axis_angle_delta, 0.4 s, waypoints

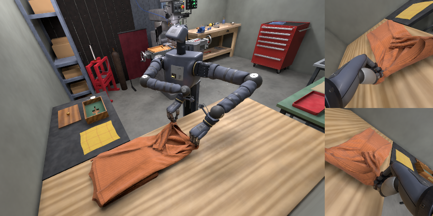R 441 183 891, 14 7 -99, 92 -37 11, 0, tips 16 34 124, 21 48 125, 5 46 124, -13 47 122, -27 49 109. L 520 382 891, 5 -15 -99, -92 37 -11, 0, tips 17 -47 123, 22 -55 127, 3 -47 125, -12 -47 121, -28 -49 109. Base. Camera 1051 656 1576, -59 -55 -59, -62 77 -10

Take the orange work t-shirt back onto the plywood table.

right position: -0.8 0.3 -2.0; rotation: -0.44 -0.89 -0.05 0.8; thumb: 0.5 4.0 -2.2; index: -0.4 -2.3 -1.2; middle: 0.0 -1.0 -0.6; ring: 0.0 0.0 0.0; little: 0.0 0.1 0.0
left position: -0.7 0.3 -2.0; rotation: -0.61 -0.79 0.07 0.9; thumb: 0.4 -3.5 -2.2; index: -0.4 3.0 -1.5; middle: 0.2 1.0 -0.6; ring: 0.0 0.0 0.0; little: 0.0 -0.1 0.0
base: 0.0 0.0 0.0
